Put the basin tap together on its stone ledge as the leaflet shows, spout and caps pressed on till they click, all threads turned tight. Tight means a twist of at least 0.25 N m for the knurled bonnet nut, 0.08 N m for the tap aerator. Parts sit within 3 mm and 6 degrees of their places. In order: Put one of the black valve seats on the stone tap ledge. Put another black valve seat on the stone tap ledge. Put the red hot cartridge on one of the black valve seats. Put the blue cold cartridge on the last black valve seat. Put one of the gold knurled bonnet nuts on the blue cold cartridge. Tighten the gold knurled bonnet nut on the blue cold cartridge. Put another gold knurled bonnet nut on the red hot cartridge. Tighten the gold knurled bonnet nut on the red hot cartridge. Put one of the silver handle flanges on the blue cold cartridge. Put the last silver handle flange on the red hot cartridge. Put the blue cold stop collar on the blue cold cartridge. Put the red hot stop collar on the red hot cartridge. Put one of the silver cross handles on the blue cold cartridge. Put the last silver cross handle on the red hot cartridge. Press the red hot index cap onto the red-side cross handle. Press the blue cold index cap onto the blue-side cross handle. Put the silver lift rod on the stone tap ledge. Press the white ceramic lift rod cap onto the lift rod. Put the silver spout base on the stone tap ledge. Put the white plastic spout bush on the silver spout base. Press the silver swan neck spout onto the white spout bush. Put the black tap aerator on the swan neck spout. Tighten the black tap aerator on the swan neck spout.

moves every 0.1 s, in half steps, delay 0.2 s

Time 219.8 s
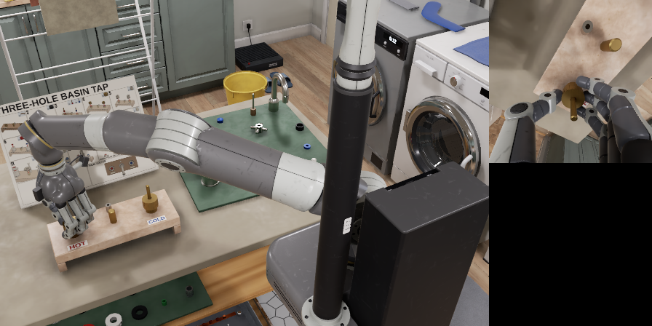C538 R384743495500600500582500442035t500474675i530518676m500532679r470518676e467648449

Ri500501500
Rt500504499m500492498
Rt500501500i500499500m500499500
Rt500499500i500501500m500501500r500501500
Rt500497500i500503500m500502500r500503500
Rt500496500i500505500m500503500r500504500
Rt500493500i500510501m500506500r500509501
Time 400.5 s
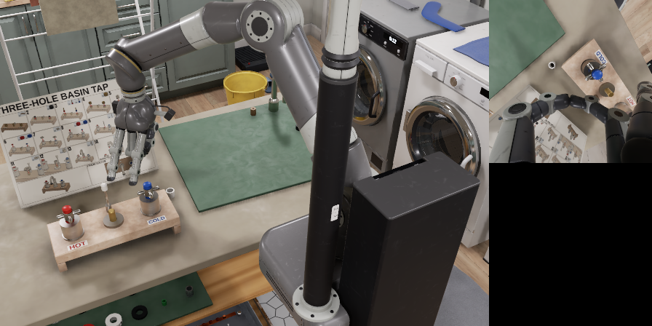C538 R429718533500600500469500405000t500487658i530618663m500507660r470618662e512611495

R513522516500532500500t500487501i500506495m500515500r500507494
R519536526500554500500t500486500i500506495m500517500r500508493
R523552531500568500500
R525568534501574502500
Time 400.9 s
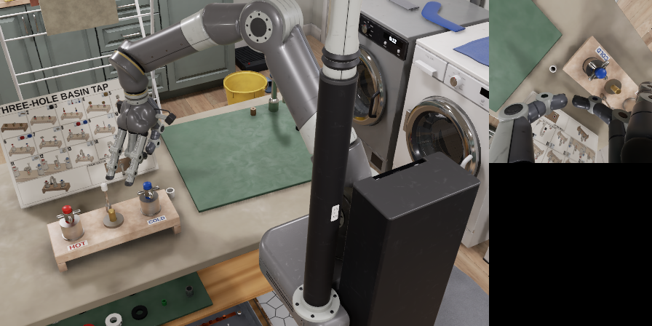C538 R431722537501600500446500416018t500478659i530623659m500519660r470622659e511612496

R525578534501572502500
R524582533500570500500
R521582527500562500500
R519578524501554502500
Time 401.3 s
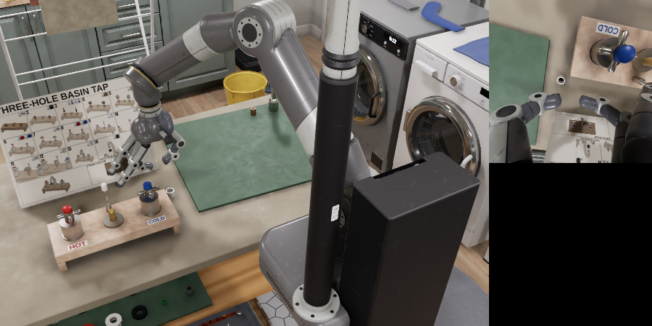C538 R437739544500600499409500458030t500472658i530624658m500525660r470624657e507616500

R514562518503538501500
R507542510503520501500
R502524504501508502500
R503508501
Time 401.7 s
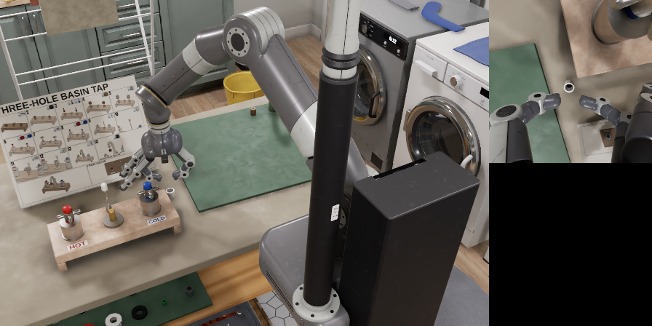C538 R439753548500600500401500487030t500472658i530624658m500525660r470624657e502622503

hold
hold
hold
hold
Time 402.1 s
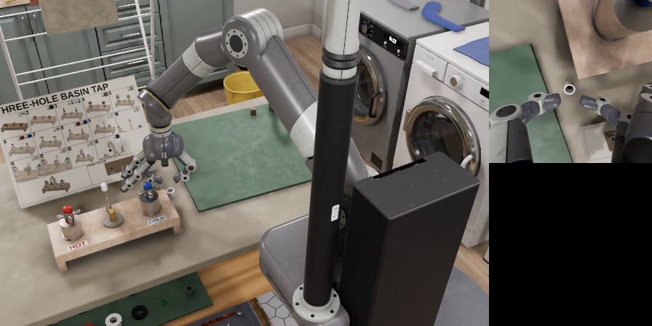C538 R440754548500600500401500488030t500472658i530624658m500525660r470624657e502622504

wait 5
R499500498
hold
hold
hold
R500510500
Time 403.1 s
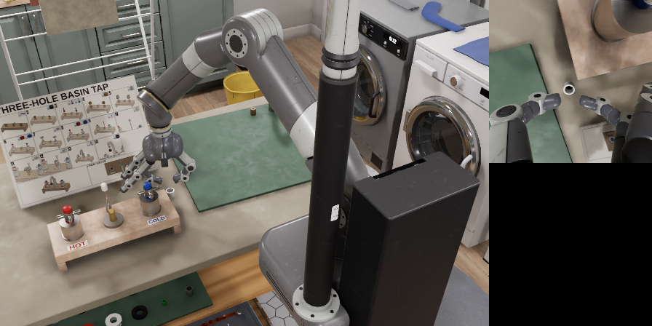C538 R439754548500600500401500488030t500472658i530624658m500525660r470624657e502622504

R502520499
R502528499
R499532498
R499530498
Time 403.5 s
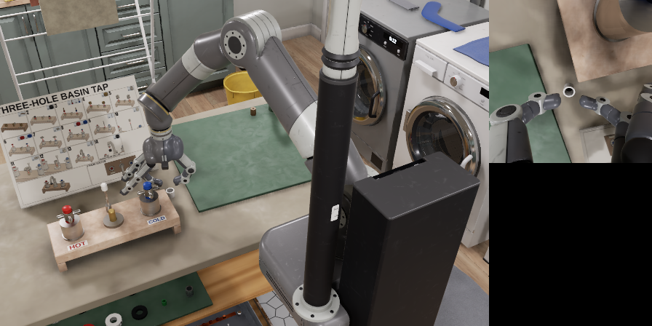C538 R440758548500600500401500488030t500472658i530624658m500525660r470624657e501624505

R500520500
R500510500
R500502500
hold
